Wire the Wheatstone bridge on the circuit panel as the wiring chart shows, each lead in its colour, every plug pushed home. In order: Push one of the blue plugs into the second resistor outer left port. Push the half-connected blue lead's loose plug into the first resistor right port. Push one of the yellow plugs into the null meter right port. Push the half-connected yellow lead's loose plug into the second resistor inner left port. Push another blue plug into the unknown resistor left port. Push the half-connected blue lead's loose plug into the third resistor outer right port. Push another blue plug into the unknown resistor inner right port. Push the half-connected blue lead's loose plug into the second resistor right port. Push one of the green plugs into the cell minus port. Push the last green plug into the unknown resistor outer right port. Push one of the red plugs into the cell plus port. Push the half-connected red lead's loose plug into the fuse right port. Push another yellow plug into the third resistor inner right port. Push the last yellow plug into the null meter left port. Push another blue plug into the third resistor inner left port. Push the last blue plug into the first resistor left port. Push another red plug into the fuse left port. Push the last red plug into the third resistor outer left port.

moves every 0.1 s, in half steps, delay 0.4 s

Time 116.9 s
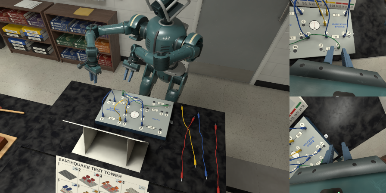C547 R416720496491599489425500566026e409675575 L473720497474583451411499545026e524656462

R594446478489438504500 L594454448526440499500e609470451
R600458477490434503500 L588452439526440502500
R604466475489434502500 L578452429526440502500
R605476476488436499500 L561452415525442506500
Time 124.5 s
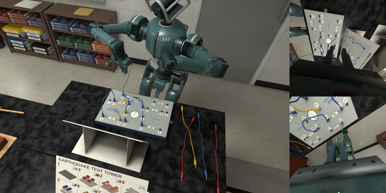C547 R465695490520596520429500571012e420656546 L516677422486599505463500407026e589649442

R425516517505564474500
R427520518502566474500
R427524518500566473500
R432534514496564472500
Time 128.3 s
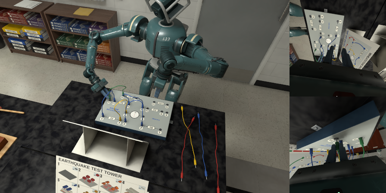C547 R440750486561565455559500581012e411691581 L516677422486599505463500407026e589649442

R501524498
R501526498
hold
hold
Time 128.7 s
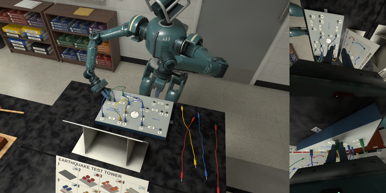C547 R439752485562564454559500581012e411693580 L516677422486599505463500407026e589649442

hold
R501508498
R500500500
R501498498
hold
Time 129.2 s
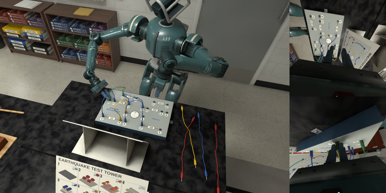C547 R439753485562564454559500581012e412693580 L516677422486599505463500407026e589649442

hold
hold
R500498500500500500510
hold
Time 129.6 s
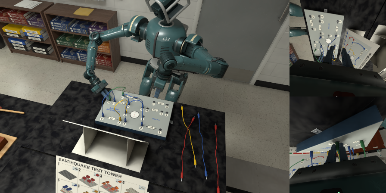C547 R439753485561565455559500581012e411693580 L516677422486599505463500407026e589649442

R500498500
hold
R498496503
R483478512
R468456523500498500500
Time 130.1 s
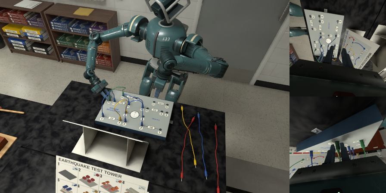C547 R440753485562565455559500581022e411692580 L516677422486599505463500407026e589649442

R462426527500488500500
R468402523500476500500
R479382512500466500500
R492374504500460500504
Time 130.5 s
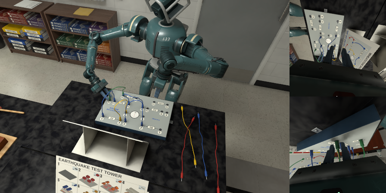C547 R437749487561565455559500581022e411690583 L516677422486599505463500407026e589649442

R501374498501456498500e497450443
R501374498501456498500e502452434
R501386498500464500500e505458444
R502408501500476500500e504464458
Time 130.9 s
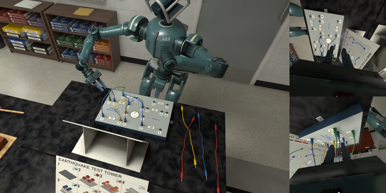C547 R432728491568565466544501590022e409682581 L516677422486599505463500407026e589649442

R502446501500488500500
hold
hold
hold
